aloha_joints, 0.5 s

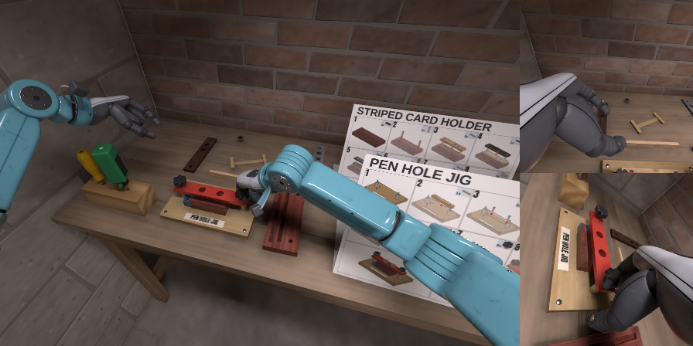R joints 53 13 -60 91 36 -70 21, 501 23 954, 0 0 -100, 75 66 0, 27, tips 15 16 124, 14 71 124, 7 44 74. L joints 51 37 -17 77 71 -68 28, 620 268 1113, 6 -70 -71, -100 -8 0, 25, tips 15 -19 124, 15 -75 125, 6 -43 74. Torso joints 382. Base. Head 0 45. Camera 125 -1 1441, 71 0 -70, 0 -100 0
[0.898, 0.648, -0.300, 1.345, 1.242, -1.191, 0.481, 0.26, 0.015, -0.019, 0.124, 0.015, -0.075, 0.125, 0.006, -0.043, 0.074, 0.929, 0.232, -1.053, 1.586, 0.631, -1.218, 0.366, 0.28, 0.015, 0.016, 0.124, 0.014, 0.071, 0.124, 0.007, 0.044, 0.074, 0.382, 0.000, 0.000, 0.000, 0.001, 0.781]

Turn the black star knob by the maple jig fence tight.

[0.899, 0.648, -0.301, 1.347, 1.241, -1.191, 0.483, 0.26, 0.015, -0.019, 0.124, 0.015, -0.075, 0.126, 0.006, -0.043, 0.074, 0.998, 0.138, -1.043, 1.362, 0.697, -1.140, 0.242, 0.32, 0.015, 0.017, 0.124, 0.016, 0.080, 0.126, 0.007, 0.044, 0.075, 0.382, 0.000, 0.000, 0.001, 0.001, 0.781]
